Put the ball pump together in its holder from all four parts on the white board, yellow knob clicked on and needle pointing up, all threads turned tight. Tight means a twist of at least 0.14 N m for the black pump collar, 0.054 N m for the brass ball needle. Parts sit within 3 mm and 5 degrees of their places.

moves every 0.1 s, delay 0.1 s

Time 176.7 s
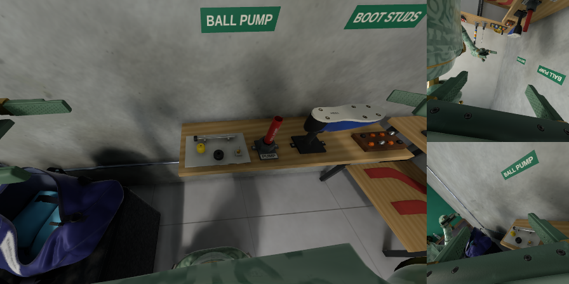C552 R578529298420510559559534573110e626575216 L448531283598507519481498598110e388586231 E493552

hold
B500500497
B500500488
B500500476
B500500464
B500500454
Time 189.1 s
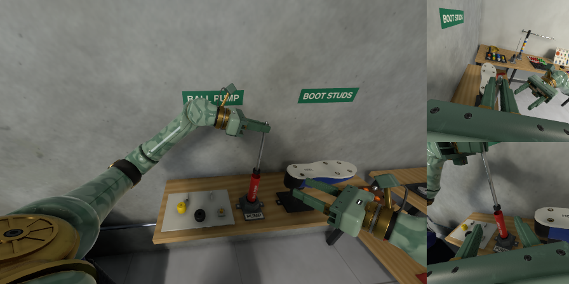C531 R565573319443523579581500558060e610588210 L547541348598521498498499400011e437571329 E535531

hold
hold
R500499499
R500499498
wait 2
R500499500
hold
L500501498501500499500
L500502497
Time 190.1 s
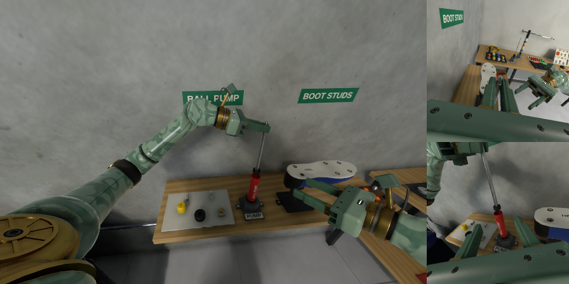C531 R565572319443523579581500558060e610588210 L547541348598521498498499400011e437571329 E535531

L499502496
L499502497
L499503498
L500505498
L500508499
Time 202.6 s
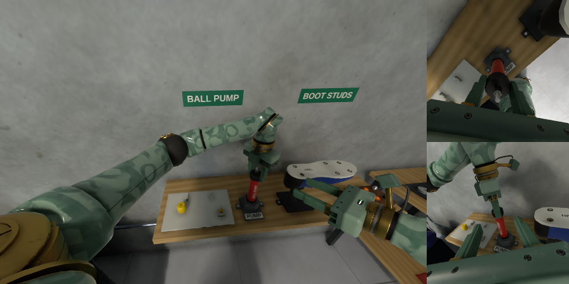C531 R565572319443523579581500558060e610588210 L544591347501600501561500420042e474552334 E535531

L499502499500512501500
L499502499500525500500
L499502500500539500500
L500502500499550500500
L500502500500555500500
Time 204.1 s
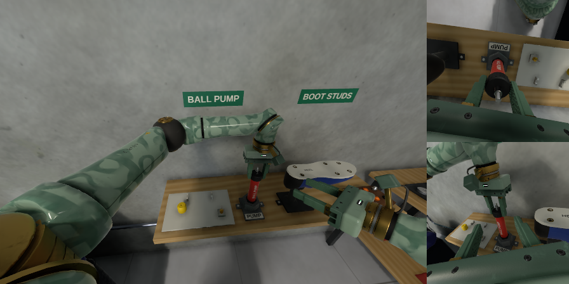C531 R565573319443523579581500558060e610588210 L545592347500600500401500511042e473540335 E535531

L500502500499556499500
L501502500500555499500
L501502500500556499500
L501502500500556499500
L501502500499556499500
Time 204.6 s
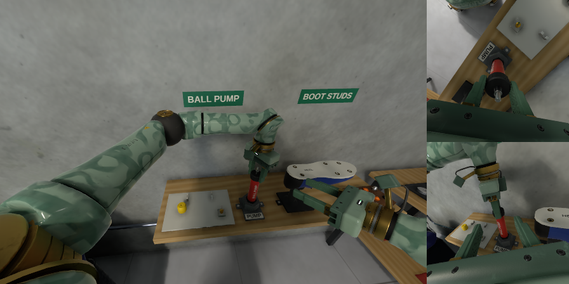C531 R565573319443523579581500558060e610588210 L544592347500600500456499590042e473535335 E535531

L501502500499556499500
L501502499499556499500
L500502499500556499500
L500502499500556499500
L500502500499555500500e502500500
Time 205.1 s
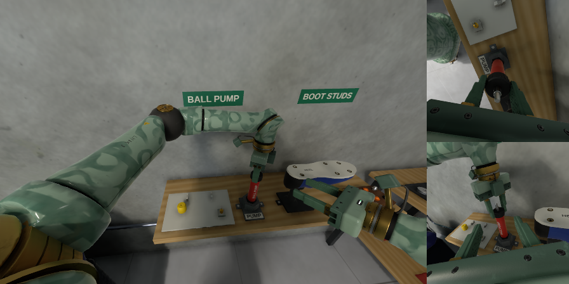C531 R565573319443523579581500558060e610588210 L545592347500600500544500590042e473531334 E535531

L500502500499556500500
L500502500500556500500
L500502499500556500500
L500502499500556499500
L500502500500554500500
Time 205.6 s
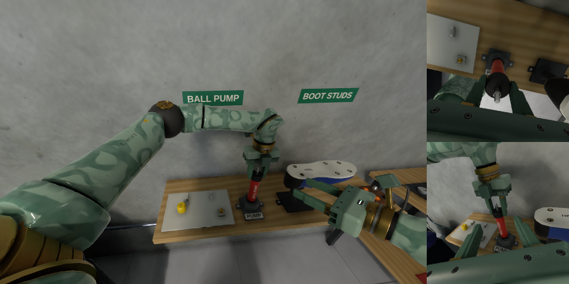C531 R565572319443523579581500558060e610588210 L544592347500600500600500501042e474529334 E535531

L500502500500545500500
L500502500500535500513
L500502500500520500500
hold
hold
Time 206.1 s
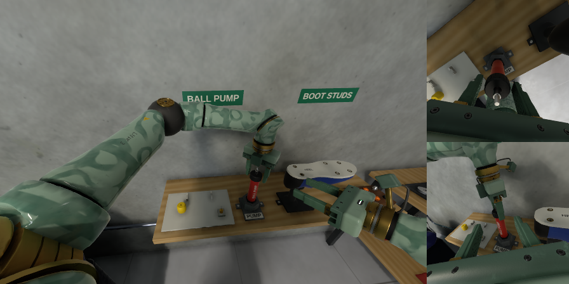C531 R565572319443523579581500558060e610588210 L544592347500600500578500437055e474527334 E535531

L499499499500498500500
L500499499500488500500
L500499500500475500500
L500500500500460500500
L499500499500450500500
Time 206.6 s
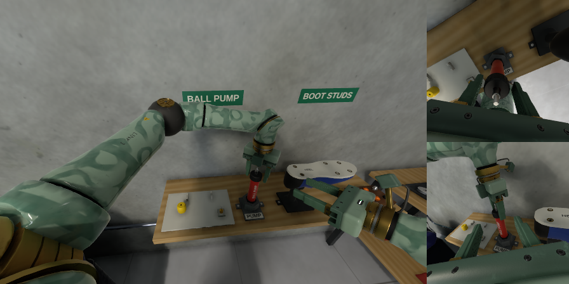C531 R565572319443523579581500558060e610588210 L545592347500600500586500450055e474528334 E535531

L499500499501445500500
L499499500501444500500
L500499500500444500500
L499500500500444501500
L500500499500444501500
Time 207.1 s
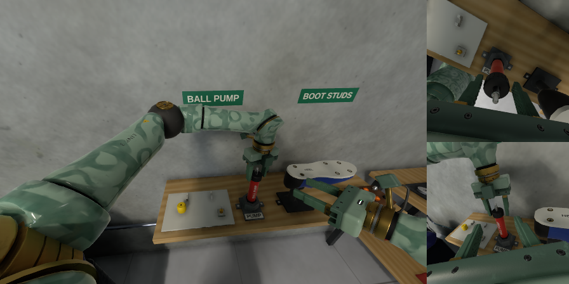C531 R565572319443523579581500558060e610588210 L544592347500600501594500534055e473530334 E535531

L500499499500444500500
L500499500501444500500e498510501
L499500500501445500500
L499500500500444500500
L499499499500444501500
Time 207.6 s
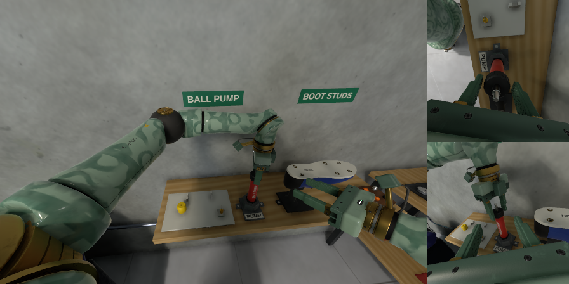C531 R565573319443523579581500558060e610588210 L545593347500600500511500599055e473534335 E535531

L500499499500444501500
L500500499501444501500
L500500500501444500500
L500499500501446500500
L499499500500455500500
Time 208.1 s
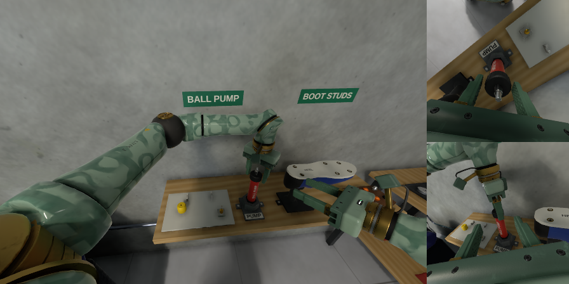C531 R565573319443523579581500558060e610588210 L545593347500600500420500561055e473538335 E535531

L500499499500466500500
L500500499500481500500
hold
hold
L499500500500500501481
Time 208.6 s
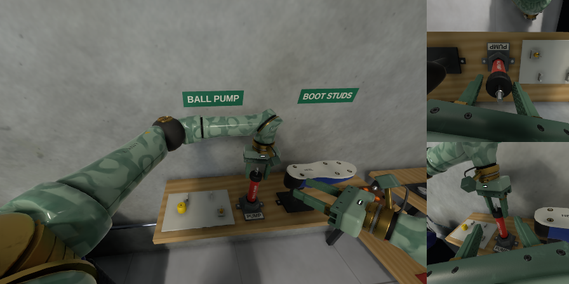C531 R565573319443523579581500558060e610588210 L545592347500600500401500513055e473540335 E535531

hold
hold
hold
L499499499500500500494
hold
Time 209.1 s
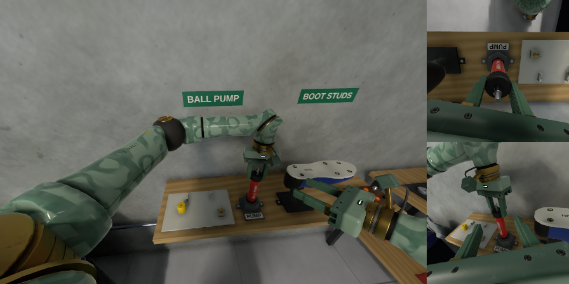C531 R565573319443523579581500558060e610588210 L545593347500600500401500513042e473540335 E535531

hold
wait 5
L499499499500513500500
L499499499500527500500
L500499499500540500500
L500499499500550500500
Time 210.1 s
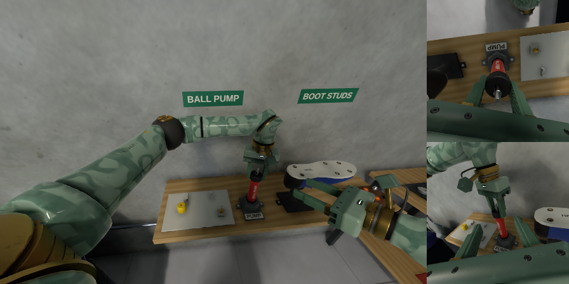C531 R565573319443523579581500558060e610588210 L544593347500600500405500531042e473539335 E535531

L500499499500555500500
L499499499500555500500
L499499500500555499500
L499499500499556499500
L500499500500556500500e501495499
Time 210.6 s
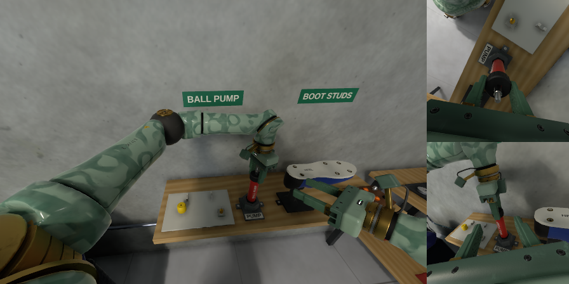C531 R565573319443523579581500558060e610588210 L544593347500600500471500596042e473535335 E535531

L500499499500556500500
L500499499500556500500
L500499500500556499500
L500499500499555499500
L500499500499555499500
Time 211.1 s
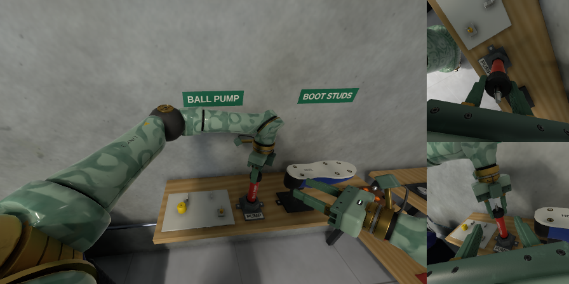C531 R565573319443523579581500558060e610588210 L544593347500600500567500575042e473532334 E535531

L500499500500556499500
L500499500500556499500
L500499500500556499500
L500499500500554499500
L500499500500545499500
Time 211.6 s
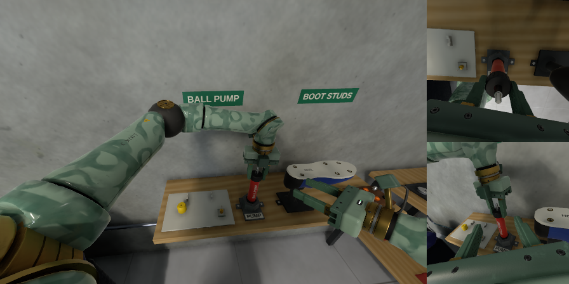C531 R565573319443523579581500558060e610588210 L544593347500600500598500483042e474529334 E535531

L500499500500534499513
L500499499500519500500
L500500499500507500500
hold
L500500500500498500500
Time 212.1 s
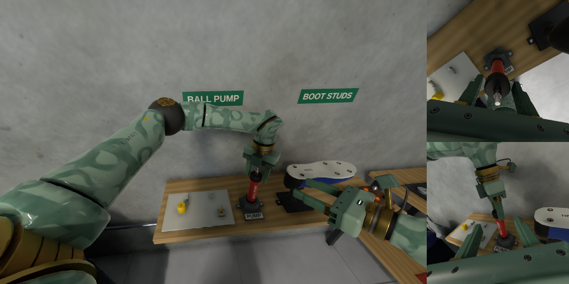C531 R565573319443523579581500558060e610588210 L544593347500600500577500436055e474527333 E535531

L499499500500487500500
L499499499500474500500
L500500499500461500500
L500500500501451500500e499508502
L500499500501446501500
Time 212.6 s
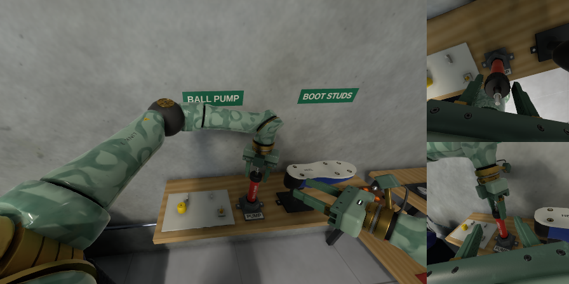C531 R565573319443523579581500558060e610588210 L544593347500600500591500458055e474528334 E535531

L499499500500445501500
L499499499500445500500
L499500499500445500500
L500500500501445500500
L500500500501445500500
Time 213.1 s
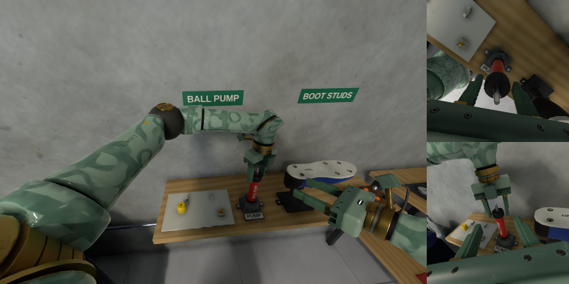C531 R565572319443523579581500558060e610588210 L544593347500600500586500552055e473531334 E535531

L500499499500445500500
L499499499500445500500
L499499500500445501500
L500500499500445501500
L500500499501445501500
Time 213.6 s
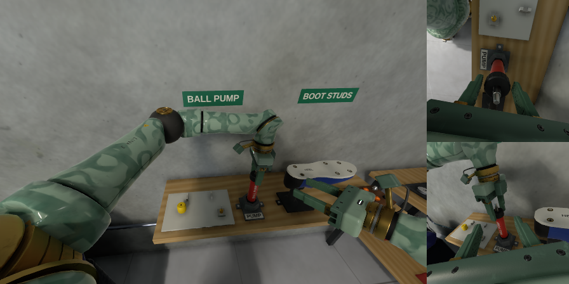C531 R565572319443523579581500558060e610588210 L544593347500600500492500600055e473534335 E535531

L500500499501445500500
L499499499500445500500e499511501
L499499500500446500500
L500500500500455501500
L500500500501466501500
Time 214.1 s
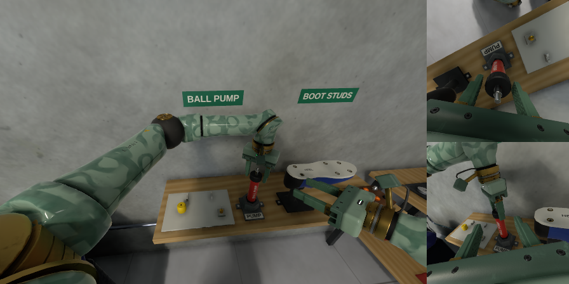C531 R565572319443523579581500558060e610588210 L544593347500600500412500547055e473538335 E535531

L500500499501482500500
L499499499500494500500
hold
L500499500500500500481
hold
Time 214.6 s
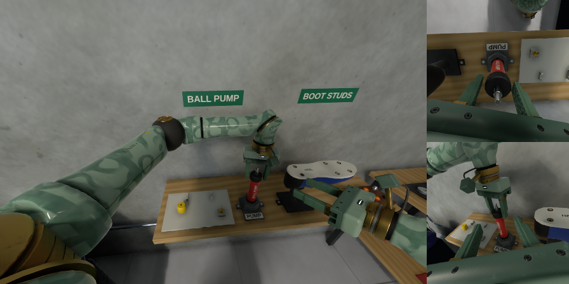C531 R565572319443523579581500558060e610588210 L544593347500600500401500516055e473540335 E535531

hold
hold
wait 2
L500500499500512500500
L500500499500525500500
L500500499500538500500
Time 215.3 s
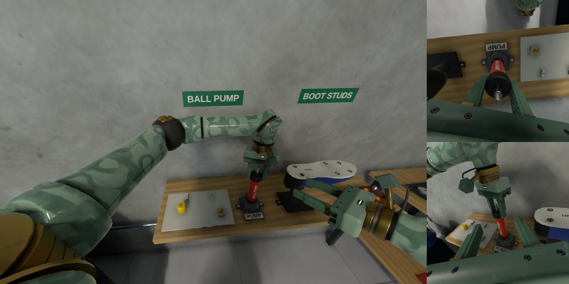C531 R565572319443523579581500558060e610588210 L544593347500600500403500523042e473539335 E535531

L500500500499546499500
L499500500499550499500
L499500499500552499500
L500500499500552499500
L500500500499552500500
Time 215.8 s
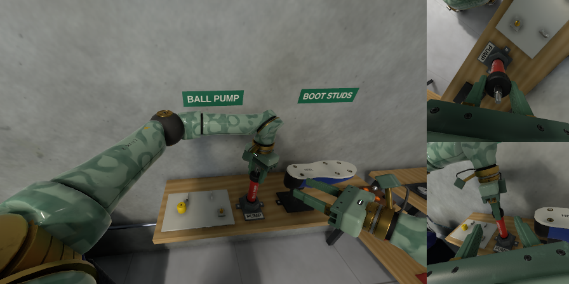C531 R565572319443523579581500558060e610588210 L544593347500600501450500587042e473536335 E535531

L500500500499552500500
L500500499499552499500
L500500499499552499500
L500500499499552500500
L500500500499552500500
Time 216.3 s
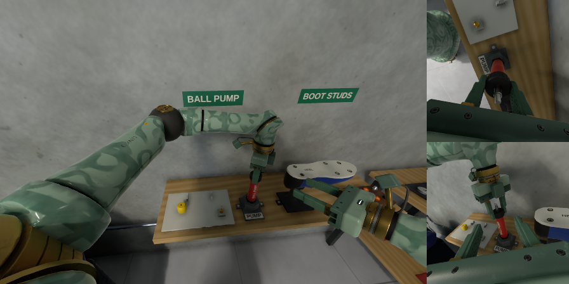C531 R565572319443523579581500558060e610588210 L544593347500600501550500587042e473532334 E535531

L500500500499551500500
L499500500499551499500
L499500500499551499500
L500500500500545500500
L500500500500538500500
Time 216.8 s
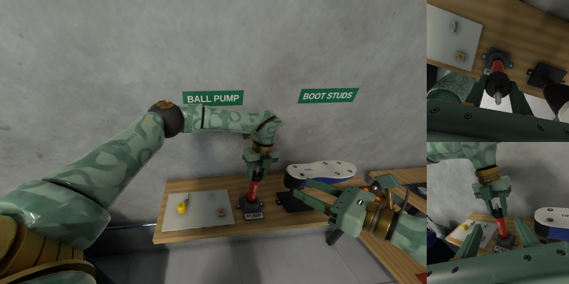C531 R565572319443523579581500558060e610588210 L544593347500600500599500512042e473529334 E535531

L500500500500534500500
L500500500500534500500
L501500500500536500504
L500500499500533500500
L500500499500521500500
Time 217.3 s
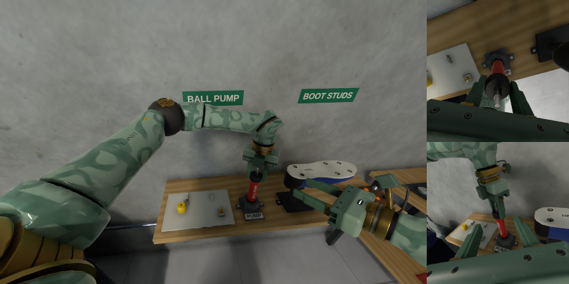C531 R565572319443523579581500558060e610588210 L544593347500600500588500452043e474528334 E535531

hold
hold
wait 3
L500499499500501500513
hold
hold
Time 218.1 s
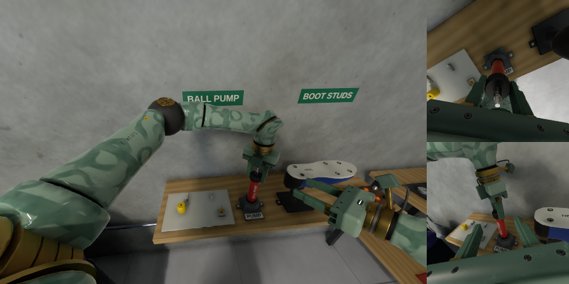C531 R565572319443523579581500558060e610588210 L544593347500600500582500443044e474527333 E535531

L500500500500501500500
L500497500
L499491500500500500500
L499479500501496500500
L499467500503491501500e499485497
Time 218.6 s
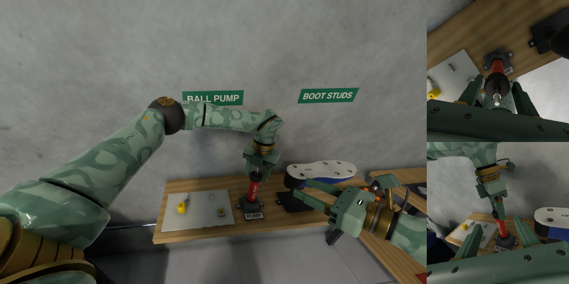C531 R565572319443523579581500558060e610588210 L544593347500600500581500442055e474526333 E535531

L494465499504487502500
L485471498505486502500
L471482497506485502500
L456493495506483502500
L444506494507480502500
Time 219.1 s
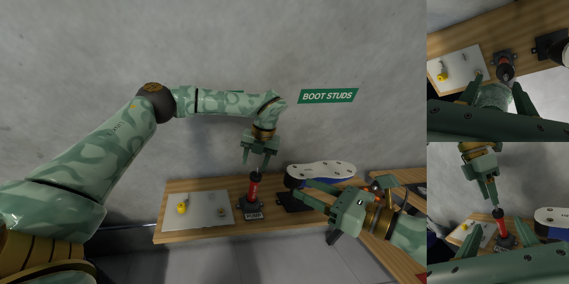C531 R565573319443523579581500558060e610588210 L538578347497600508592506461055e468518333 E535531

L437517493508478501500
L437526493509477501500
L439534493509477501500
L441538493509477500500
L442539492510478499500
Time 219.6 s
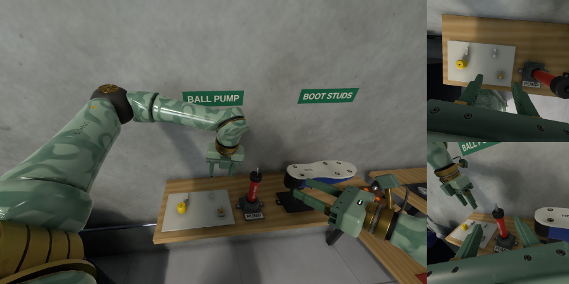C531 R565573319443523579581500558060e610588210 L507588344490597520600510501055e441521334 E535531

L443539492510478499500
L445540493510478498500
L453539495509482498500
L465537495507488499500
L478531496504493500500
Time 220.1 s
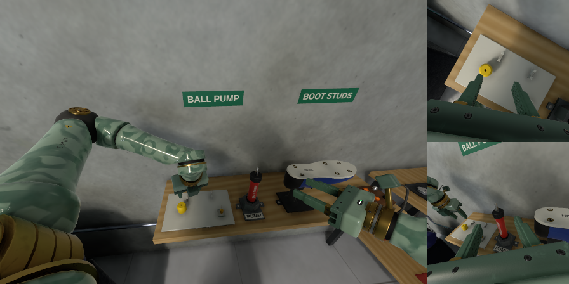C531 R565573319443523579581500558060e610588210 L479609340484594532592502540055e420533330 E535531

L488521498
L494512499
hold
hold
L500499500
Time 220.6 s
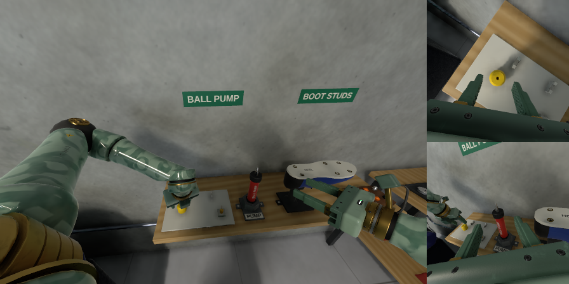C531 R565573319443523579581500558060e610588210 L472619339483592534589500545055e416538328 E535531

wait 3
L500500500
hold
L500500500
hold
L500499500
L500500500
L499503501
L499508501
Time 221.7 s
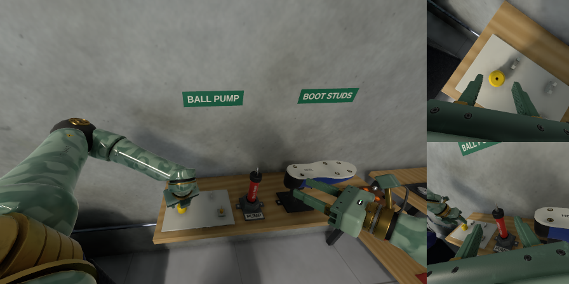C531 R565573319443523579581500558060e610588210 L472619340483593534589500545055e416538328 E535531

L498515502
L497520504
L497520504
L498518503
L498514502
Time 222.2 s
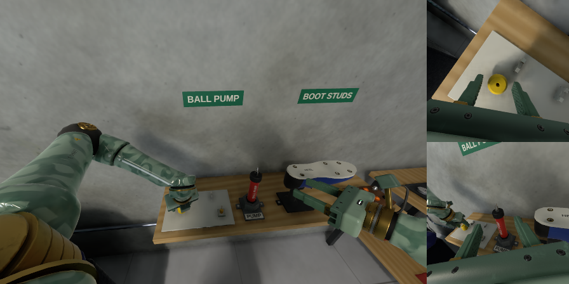C531 R565573319443523579581500558060e610588210 L471628341482593534589500545055e418542329 E535531

L498510502
hold
L500501500
hold
L500499500500500500460
L500499500500500500460
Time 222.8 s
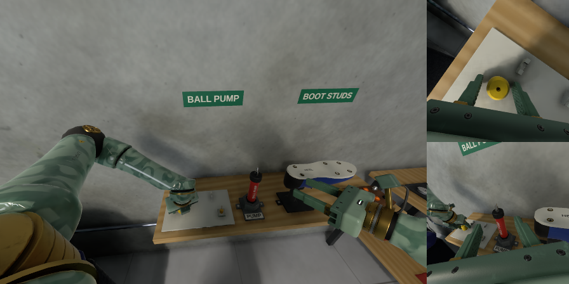C531 R565573319443523579581500558060e610588210 L471632342483593534589500545055e419544330 E535531

L500499499500500500460
L500500499500500500490
L500500500500500500490
L500500500500500500490
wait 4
L500494500
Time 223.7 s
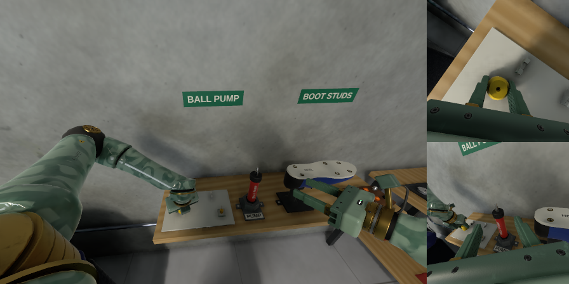C531 R565573319443523579581500558060e610588210 L471632342483593534589500545035e419544330 E535531

L500486500
L503476500
L508468500500503500500
L520462501498509500500
L533459502496516499500
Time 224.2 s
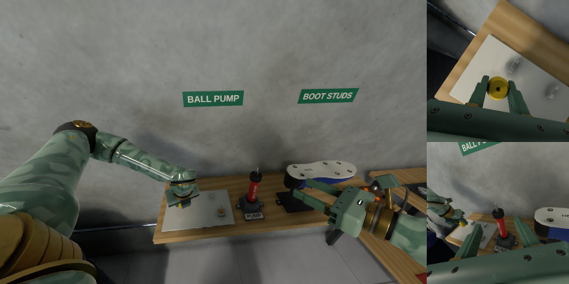C531 R565573319443523579581500558060e610588210 L474621342484593534591500542035e417540329 E535531

L544455503496523499500
L549453504496528499500
L550451504497529499500
L550451503498529499500
L551451504499530498500
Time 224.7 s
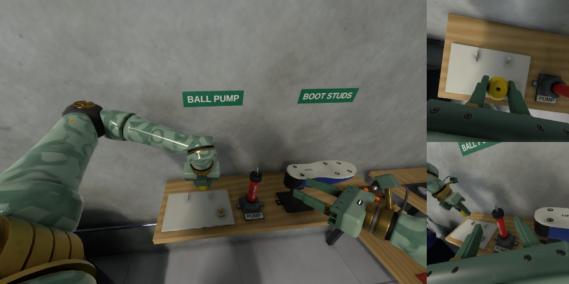C531 R565573319443523579581500558060e610588210 L497596344500595532600501498035e426529332 E535531

L551453504500530498500
L551458504501529498500e528477501
L551465505502528498500
L549476505503525498500
L546487504503522498500
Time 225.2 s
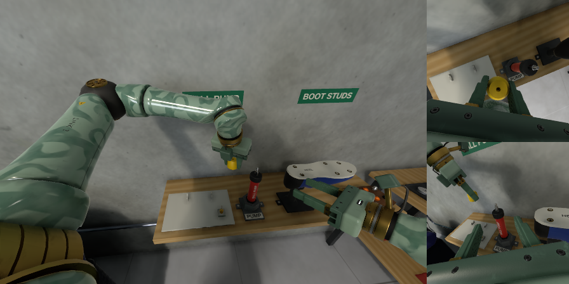C531 R565573319443523579581500558060e610588210 L524575346518594528585499448035e440517333 E535531

L543496504503518498500
L540500504503514498500
L530502503502508498500
L519502501501503499500
L508501501
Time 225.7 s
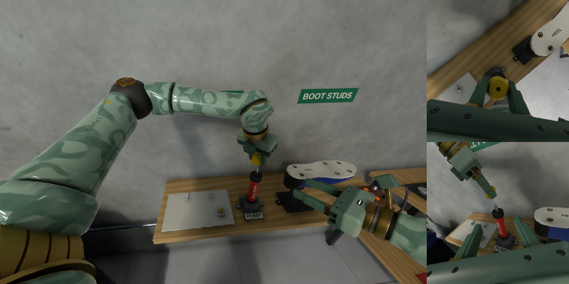C531 R565573319443523579581500558060e610588210 L544573348527593526569500428035e456516334 E535531

hold
L499500500
hold
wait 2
L499505499
L499510499
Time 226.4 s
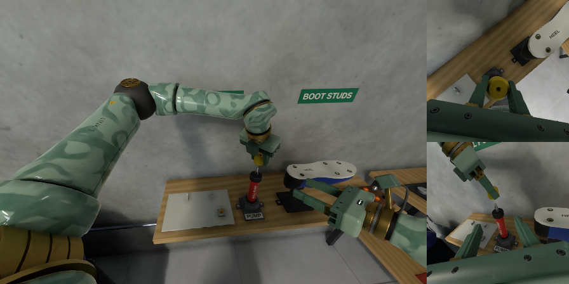C531 R565573319443523579581500558060e610588210 L545573348527593526569500428035e458517334 E535531

L499510499501500500500
L499507499
L500505499
L500505499
L500504499
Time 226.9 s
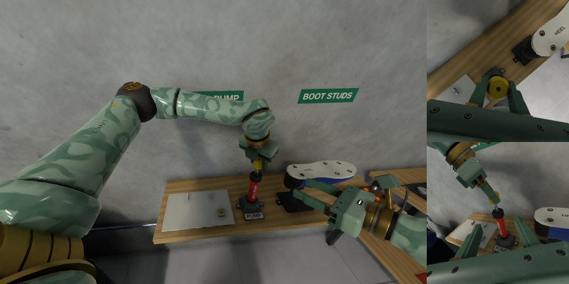C531 R565573319443523579581500558060e610588210 L545578348527592527569501428035e458519334 E535531

L499503499
L499502500
hold
L500500500
L500500499
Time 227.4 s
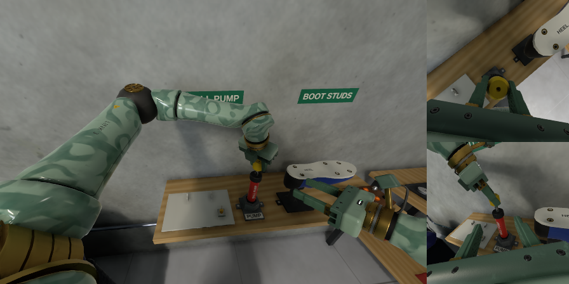C531 R565573319443523579581500558060e610588210 L545580348527592527569501428035e458520335 E535531

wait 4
L499502500
L499505500
L500508500
L500509500
L500508500
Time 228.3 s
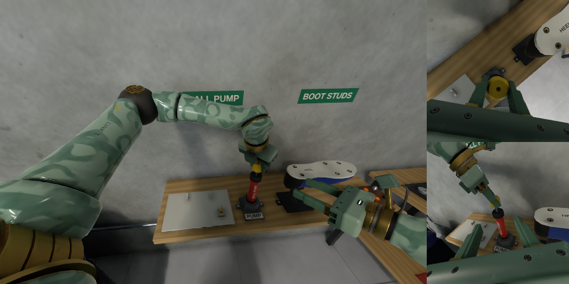C531 R565573319443523579581500558060e610588210 L545581348527592527569501428035e459521335 E535531

L500512500
L500515501
L500517501
L500517501
hold
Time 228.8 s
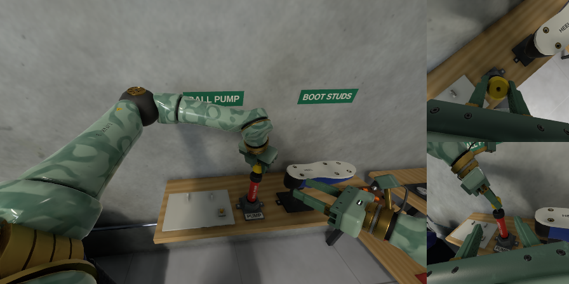C531 R565573319443523579581500558060e610588211 L546582349528592528569501428035e459522336 E535531

hold
L499513501
L499509501
L499503500
L498498499
L498494499
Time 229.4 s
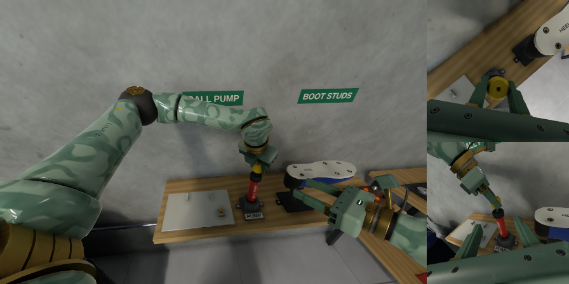C531 R565573319443523579581500558060e610588210 L546582348528592528569501428035e458521335 E535531

L499490499
L499490499
L499492499
L499495500499500502500
L499497500
